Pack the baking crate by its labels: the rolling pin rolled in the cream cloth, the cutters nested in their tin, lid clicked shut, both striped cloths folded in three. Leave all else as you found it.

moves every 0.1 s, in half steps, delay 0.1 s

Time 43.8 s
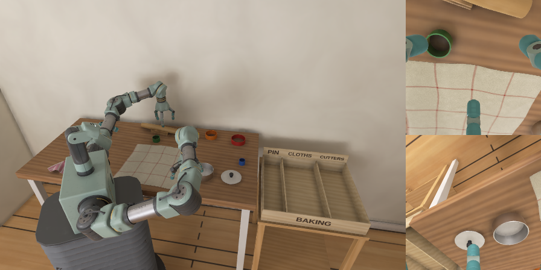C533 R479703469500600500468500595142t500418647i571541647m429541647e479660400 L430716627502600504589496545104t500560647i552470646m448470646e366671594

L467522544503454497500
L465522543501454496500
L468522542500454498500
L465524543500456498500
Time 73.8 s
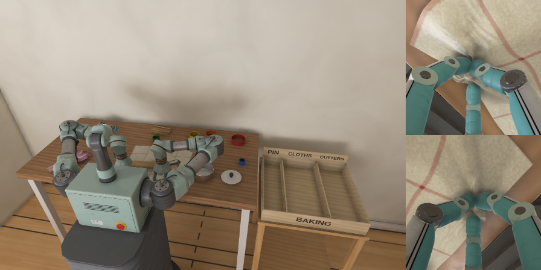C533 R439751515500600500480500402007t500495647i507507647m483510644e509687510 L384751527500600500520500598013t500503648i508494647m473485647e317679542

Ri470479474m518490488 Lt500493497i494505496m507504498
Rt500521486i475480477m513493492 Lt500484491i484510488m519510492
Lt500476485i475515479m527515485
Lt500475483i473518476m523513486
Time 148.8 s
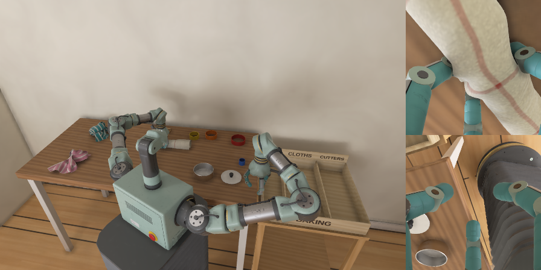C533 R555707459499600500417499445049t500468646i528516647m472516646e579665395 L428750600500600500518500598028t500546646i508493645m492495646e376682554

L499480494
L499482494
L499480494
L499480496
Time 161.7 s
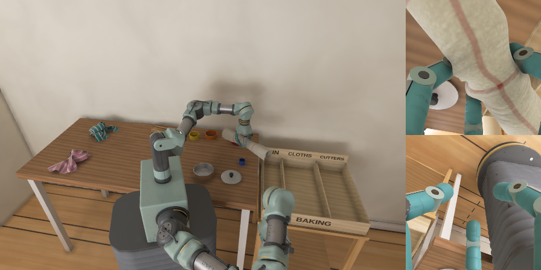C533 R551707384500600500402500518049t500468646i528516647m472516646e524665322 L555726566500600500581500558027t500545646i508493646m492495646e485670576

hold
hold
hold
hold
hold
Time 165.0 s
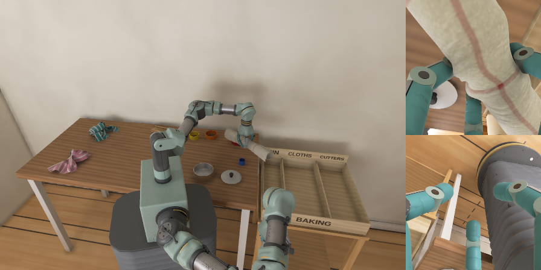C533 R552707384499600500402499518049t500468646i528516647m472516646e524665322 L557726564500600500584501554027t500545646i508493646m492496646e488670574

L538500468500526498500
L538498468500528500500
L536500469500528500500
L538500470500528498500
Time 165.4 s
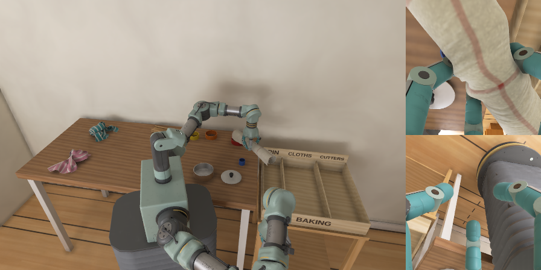C533 R552707384499600500402499518049t500468646i528516647m472516646e524665322 L564727559500600500592500540027t500545646i508494646m492496646e494669571

L538500470500528498500
L538500470500528498500
L536498469500528498500
L536498469500526498500
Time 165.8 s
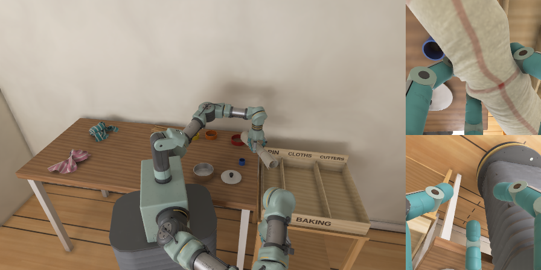C533 R552707384499600500402499518049t500468646i528516647m472516646e524665322 L571728554500600500597500524027t500545646i508494646m492496646e501669566

L536500469500526498500
L538500470500528498500t500475493
L538500468500528498500
L538500470500528498500
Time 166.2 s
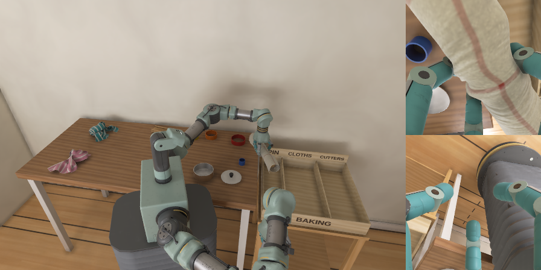C533 R552707384499600500402499518049t500468646i528516647m472516646e524665321 L577728550500600500599500511027t500544646i508494646m492496646e508669561

L536500469500528500500
L536500469500528500500m529516478
L536500469500526500500
L535508473500524498500
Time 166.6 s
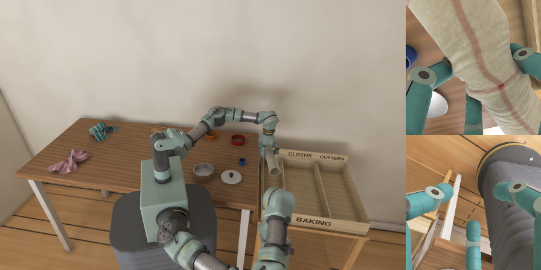C533 R552707384499600500402499518049t500468646i528516647m472516646e524665321 L585729544500600500600500492026t500544646i508493646m492496646e514669555

L530518476500522498500t500475494
L525532479500518498500
L519544482500514498500
L516554485500510498500
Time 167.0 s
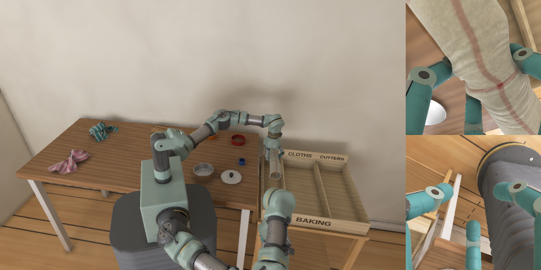C533 R552707384499600500402499518049t500468646i528516647m472516646e524665321 L591732540500600500598500479026t500544646i508493646m492496646e520672549

L513556487500508498500
L511546490
L506534491
L501516496500502500500
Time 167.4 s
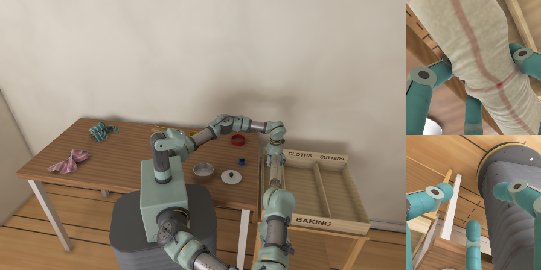C533 R552707384499600500402499518049t500468646i528516647m472516646e524665321 L594742538500600500596500473026t500544646i508493646m492496646e523678547

hold
hold
hold
hold
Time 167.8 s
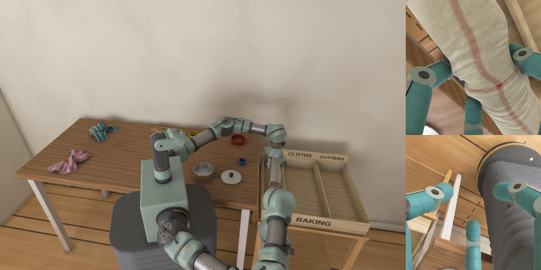C533 R552707384499600500402499518049t500468646i528516647m472516646e524665321 L594745537500600500596500473026t500543646i508493646m492496646e524679546

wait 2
L498504500
L500514498
L505528497
L507536497
L505542497
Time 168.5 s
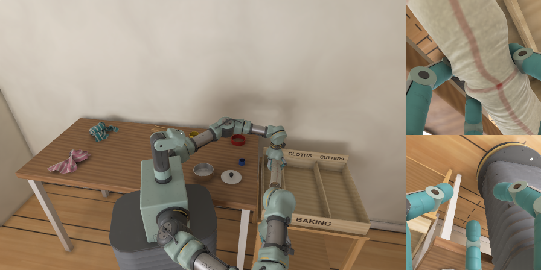C533 R552707384499600500402499518049t500468646i528516647m472516646e524665321 L595747537500600500596500473026t500544646i508493646m492496646e525681546

L505542497500500498500
L503544497
L500544498
L498544500
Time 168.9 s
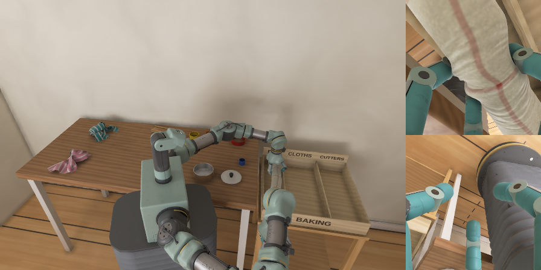C533 R552707384499600500402499518049t500468646i528516647m472516646e524665321 L597756536500600500596500473026t500544646i508493646m492495646e526686544

L496542501
L496542501
L496544499
L498544500
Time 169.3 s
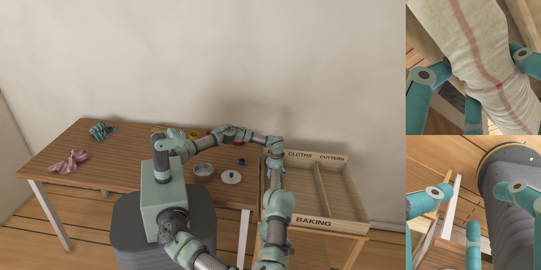C533 R552707384499600500402499518049t500468646i528516647m472516646e524665321 L596765536500600500596500473026t500544646i508493646m492495646e527691544

L496542499
L496534501
L496524501
hold
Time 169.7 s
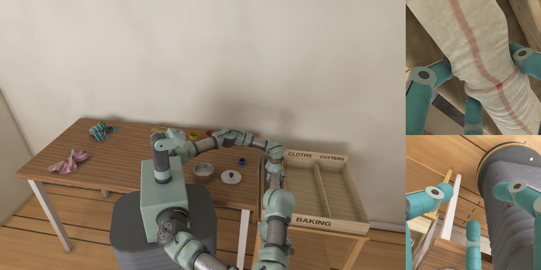C533 R552707384499600500402499518049t500468646i528516647m472516646e524665321 L596772536500600500596500473026t500543646i508493646m492496646e527696543

hold
hold
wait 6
L496498501
L496502501
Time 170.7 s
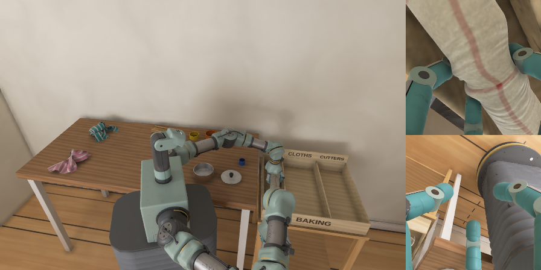C533 R552707384499600500402499518049t500468646i528516647m472516646e524665321 L596773536500600500596500473026t500543646i508493646m492496646e527697543

L496508501
L498510500
L498512500
L499512498
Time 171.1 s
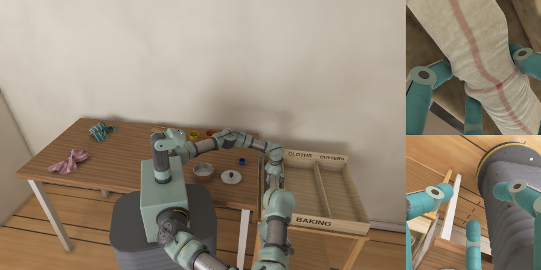C533 R552707384499600500402499518049t500468646i528516647m472516646e524665321 L596775537500600500596500473026t500543646i508493646m492496646e528698543

L498514500
L498512500
L498510500
hold
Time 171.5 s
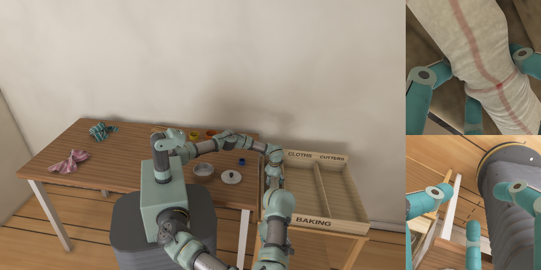C533 R552707384499600500402499518049t500468646i528516647m472516646e524665321 L597778537500600500596500473026t500543646i508493646m492496646e528700542

L497500497
hold
hold
L496496501
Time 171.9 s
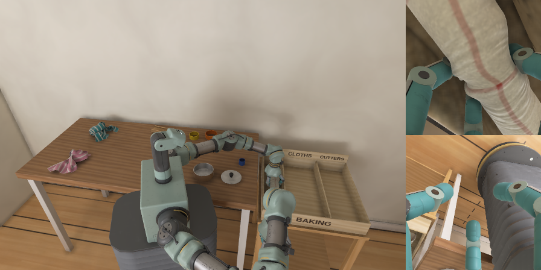C533 R552707384499600500402499518049t500468646i528516647m472516646e524665321 L597779536500600500596500473026t500543646i508493646m492496646e528701541

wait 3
L496498499
L496502501
L494504501
L494504501
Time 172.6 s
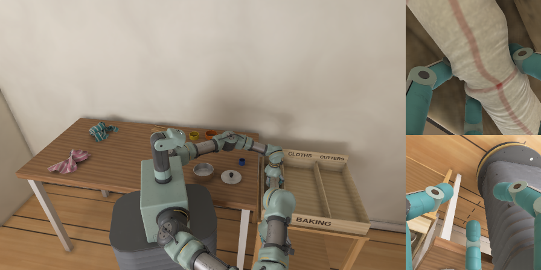C533 R552707384499600500402499518049t500468646i528516647m472516646e524665321 L597780537500600500596500473026t500543646i508493646m492496646e528701542

hold
hold
L496496499
hold
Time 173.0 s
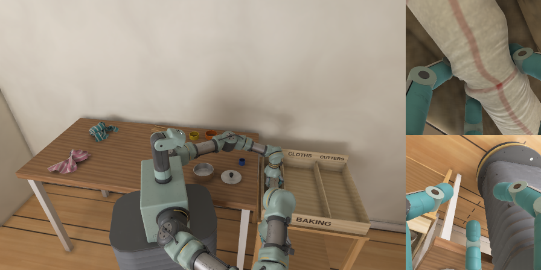C533 R552707384499600500402499518049t500468646i528516647m472516646e524665321 L596781537500600500596500473026t500543646i508493646m492496646e528702542

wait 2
L498496500m528516478
Lt500481496i485511488m516509488
Lt500492499i510496499m490494499
Lt500500501i528486501m473485501
Lt500502501i531486501m468484501
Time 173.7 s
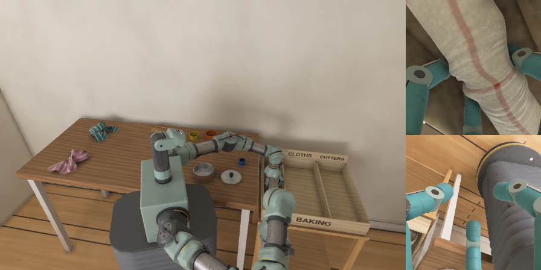C533 R552707384499600500402499518049t500468646i528516647m472516646e524665321 L596781537500600500596500473033t500542646i513490646m488491645e528702542

Li528488499m471485499
L496496501t500501500i512494499m481491497
Li502499500m494496499
Lt500499499i498500500m500498500
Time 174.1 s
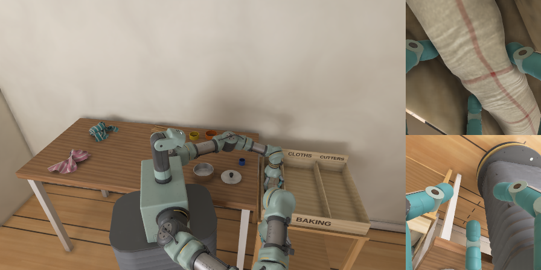C533 R552707384499600500402499518049t500468646i528516647m472516646e524665321 L597781537501600500596499473077t500545647i542477646m458478646e528702541

Lt500494499i492504499m510503500
Lt500488498i486508498m517508499
L496500501t500486498i483510497m520510497
Li490506498m512506498
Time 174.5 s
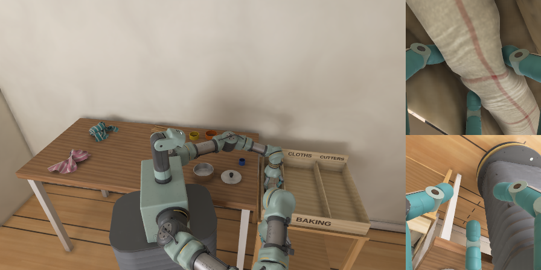C533 R551707384499600500402499518049t500468646i528516647m472516646e524665321 L596781536500600500596500473058t500537645i532482645m468481645e528702541

Lt500493499i496503499m505504499
Lt500494500i499502501m501503501
Lt500495500i501501501m499502501
L498500500t500496500i502501501m498502501
L498502500
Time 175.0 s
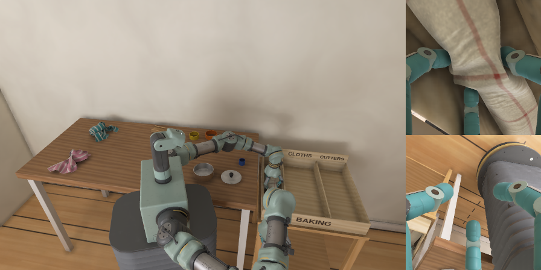C533 R552707384499600500402499518049t500468646i528516647m472516646e524665322 L596781537501600500596499473052t500536646i528482646m473481645e528702542

hold
Li502501501m498502501
Lt500497500
L498502500
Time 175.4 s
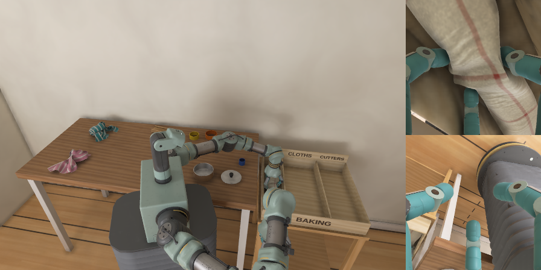C533 R552707384499600500402499518049t500468646i528516647m472516646e524665322 L597781537501600500596499473054t500536647i529481646m472480646e528702541

Li502502500
hold
hold
hold
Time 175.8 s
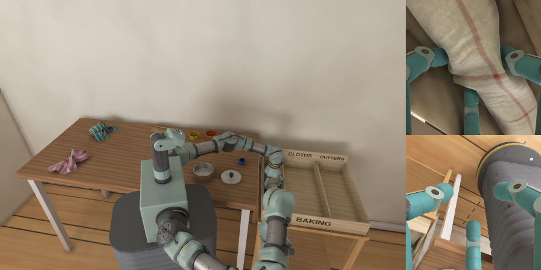C533 R552707384499600500402499518049t500468646i528516647m472516646e524665322 L597781536501600500596499472056t500536647i530480646m471480646e528702541

hold
L498496500
L496492499m499502500
L496490499
L496488501m499502500
L496486501
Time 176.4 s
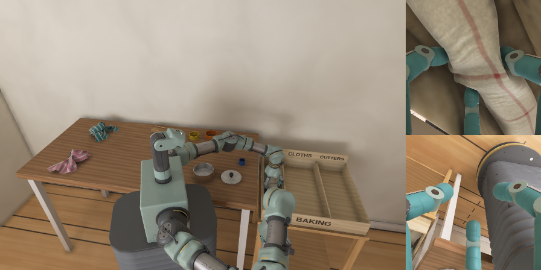C533 R552707384499600500402499518049t500468646i528516647m472516646e524665322 L597780536501600500596499472056t500536647i531481646m470481646e528702541

L496484501
L496484501
L496484501i499500500
L496484499
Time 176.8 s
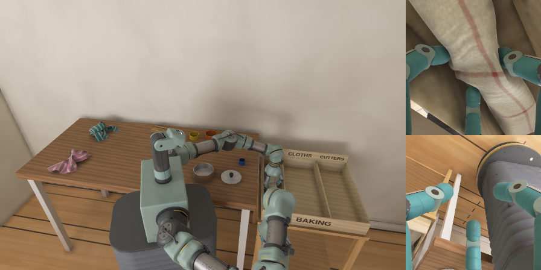C533 R552707384499600500402499518049t500468646i528516647m472516646e524665321 L597778536501600500596500473054t500534647i531482646m469482647e528700542

L496486499
L496486499t500499500
L496486501
Lm501501500
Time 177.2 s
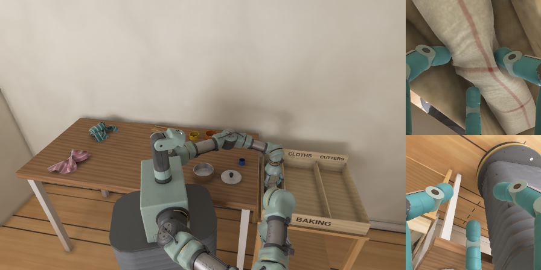C533 R552707384499600500402499518049t500468646i528516647m472516646e524665321 L597776536501600500596499473053t500533647i531482646m469482647e528699542

Lt500509500i506497500m494497500
Lt500512500i508496500m492496500
Lm493496500
hold
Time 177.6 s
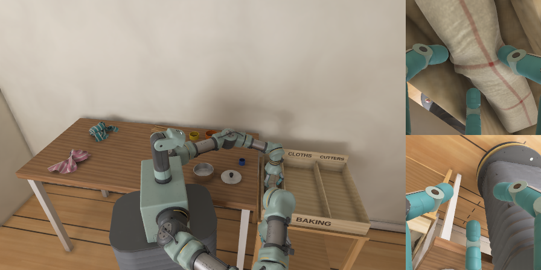C533 R552707384499600500402499518049t500468646i528516647m472516646e524665321 L597775536501600500596499473064t500540647i535480646m465480647e528698543

Lt500501500
L498494500
L498480500
L498462500
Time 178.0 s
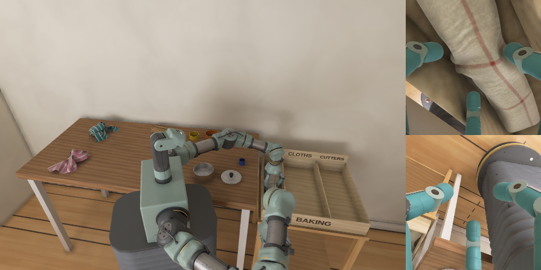C533 R552707384499600500402499518049t500468646i528516647m472516646e524665321 L597775537501600500596500473072t500544647i538478646m462478646e528698543

L496440501
L496424501
L495416503
L495414503
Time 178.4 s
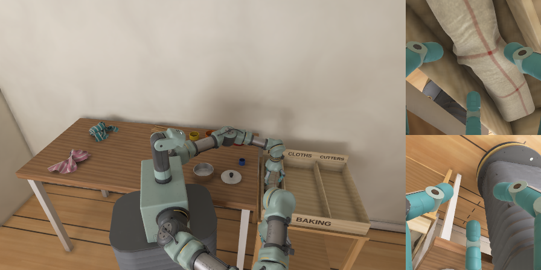C533 R552707384499600500402499518049t500468646i528516647m472516646e524665321 L597769536501600500596499473072t500544647i538478646m462478646e527693544

L494416509500496500500
L490418514500494500500
L488422526500490500500
L484424535500488502500
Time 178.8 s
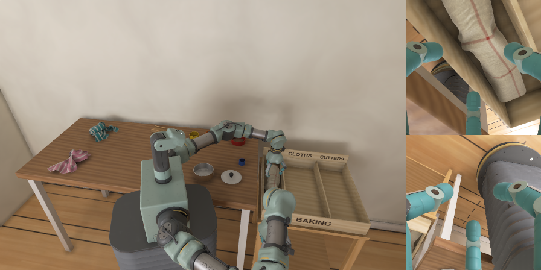C533 R552707384499600500402499518049t500468646i528516647m472516646e524665321 L596753538501600500597499474072t500544647i538478646m462478646e526685545

L482428543500486502500
L481428545500484500500
L481428545500484500500
L482430543500484500500
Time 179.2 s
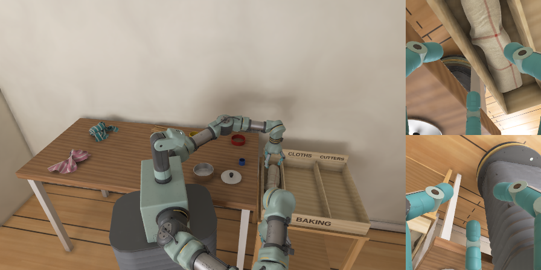C533 R552707384499600500402499518049t500468646i528516647m472516646e524665321 L594741544500600500598500481072t500544647i538478646m462478646e523678547

L485442536500488500500
L488456526500490500500
L492476515
hold
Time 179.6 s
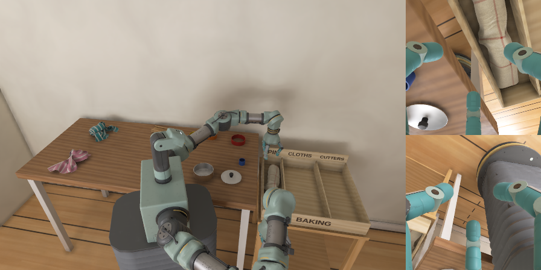C533 R552707384499600500402499518049t500468646i528516647m472516646e524665321 L592731551501600500599499489072t500544647i538478646m462478646e520672549

L496496501
hold
hold
L488498516t500504500i503498500m496498500
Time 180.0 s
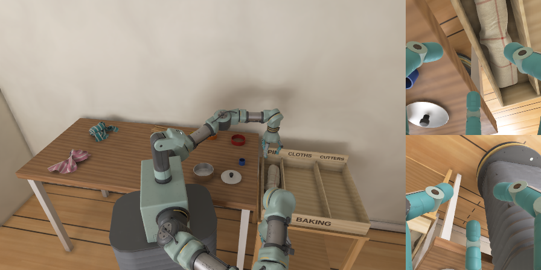C533 R552707384499600500402499518049t500468646i528516647m472516646e524665321 L591730551500600500600500491072t500544647i538478646m462478646e520672549

L478500532500498500500t500512500i511493500m489493500
L467500554t500520500i517490500m482490500
L460500567500496500500t500517500i515491500m485491500
L455500576
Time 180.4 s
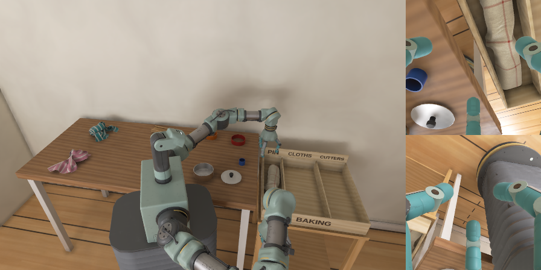C533 R552707384499600500402499518049t500468646i528516647m472516646e524665321 L588730557500600500600500491103t500560647i551471647m449470647e518672552

L453500577
L453500577500498500500
L454500575500496500500
L453500577
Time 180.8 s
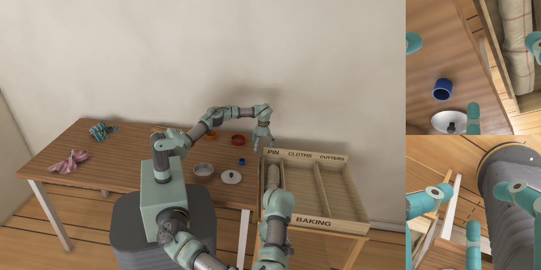C533 R552707384499600500402499518049t500468646i528516647m472516646e524665321 L581730570500600500600500493115t500566647i557467647m443467647e511672559

L454500575500496500500
L454500575
L454500575500496500500
L453500577
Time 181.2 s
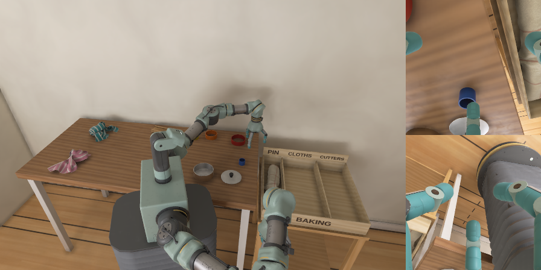C533 R552707384499600500402499518049t500468646i528516647m472516646e524665321 L573731583500600500600500495115t500566647i557467647m443467647e505673565

L454500575502496500500
L454500575502496500500
L456500574
L455502576500496500500
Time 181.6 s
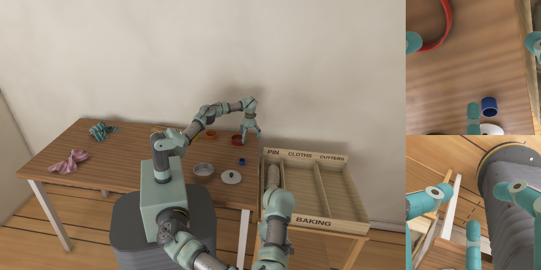C533 R552707384499600500402499518049t500468646i528516647m472516646e524665322 L566731596500600500600500497115t500566647i557467647m443467647e501674568

L456508574
L460520567
L463532559
L471534545
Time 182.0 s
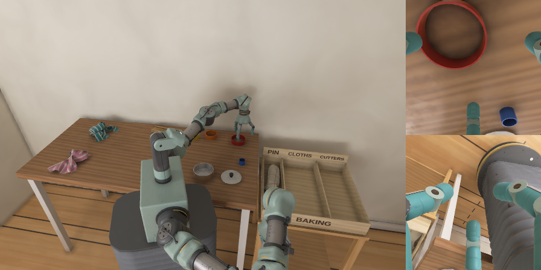C533 R552707384500600500402499518049t500468646i528516647m472516646e524665322 L559734609500600500600500499115t500566647i557467647m443467647e500677569

L479528530
L489516514502500500500
L493506504
hold
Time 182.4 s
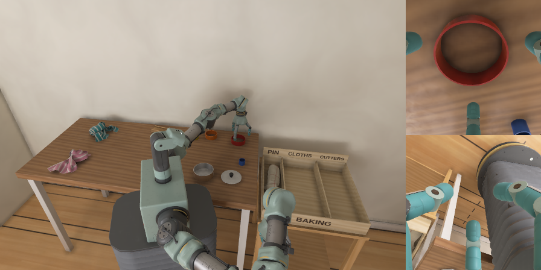C533 R552707384499600500402499518049t500468646i528516647m472516646e524665322 L556739615500600500600500499115t500566647i557467647m443467647e501681569

hold
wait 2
L497496493
hold
L497498493
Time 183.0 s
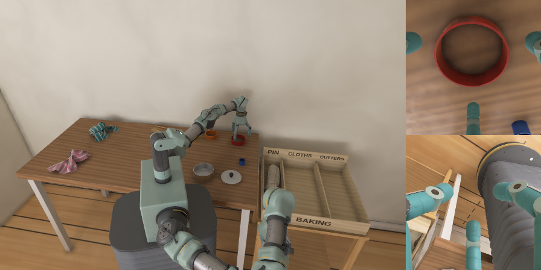C533 R552707384499600500402499518049t500468646i528516647m472516646e524665322 L556739615500600500600500499115t500566647i557467647m443467647e501681569

hold
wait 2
L495502495
L495510495500498500500
L493520494
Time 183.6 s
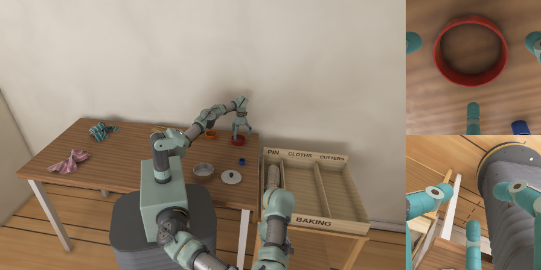C533 R552707384499600500402499518049t500468646i528516647m472516646e524665322 L556739614500600500600500499115t500566647i557467647m443467647e501681570

L493526496
L493530496
L493528496
L493522496
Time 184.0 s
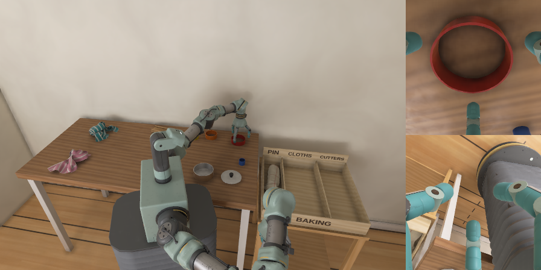C533 R552707384499600500402499518049t500468646i528516647m472516646e524665322 L555743614500600500600500499116t500566647i557467647m443467647e499683571

L495516497
hold
L497502495
hold
